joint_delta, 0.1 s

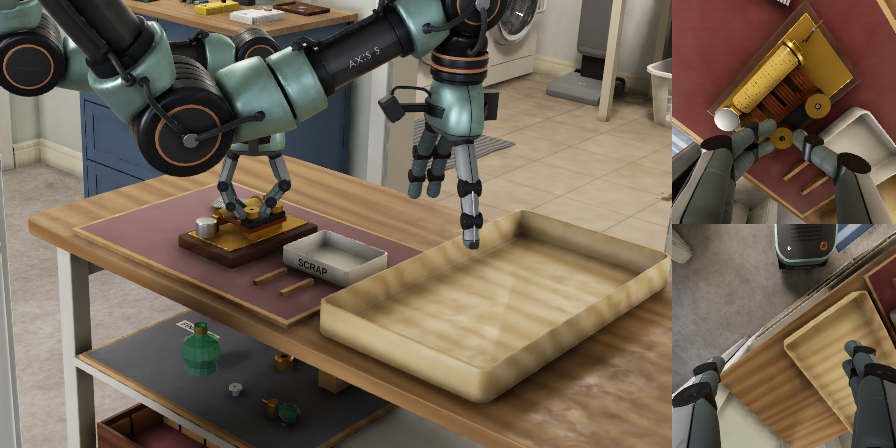R joints 30 -10 87 -10 -117 -89, 564 -183 257, 0 1 -100, 0 100 1, 126, tips 0 -75 146, 12 74 147, -12 74 147. L joints 3 12 90 12 -93 167, 449 301 81, 0 0 -100, 97 -23 0, 17, tips 0 17 145, 12 -16 147, -12 -17 147. Torso joints 889. Base. Camera 124 -1253 693, 26 89 -37, 96 -27 4

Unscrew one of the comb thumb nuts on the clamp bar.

R500500500500501500500 L500498498498503499486t500499500i500501499m500501499 B500500500
